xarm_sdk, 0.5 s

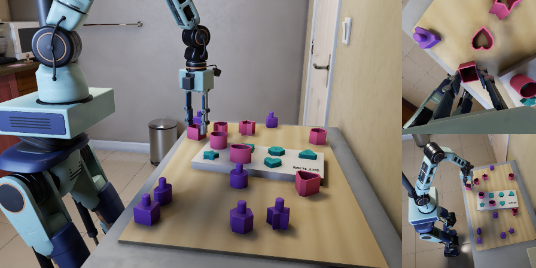R 365 191 909, 0 0 -100, 90 -43 0, 44. Base. Camera 592 -857 1251, -19 93 -33, 98 20 -1
arm.set_servo_cartesian([365.0, 190.9, 908.5, -179.8, 0.0, 64.4])
arm.set_gripper_position(270)
base.move(0.0, 0.0, 0.0)

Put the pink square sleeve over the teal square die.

arm.set_servo_cartesian([365.0, 190.9, 914.5, -179.8, 0.0, 64.4])
arm.set_gripper_position(209)
base.move(-0.1, 0.0, 0.0)
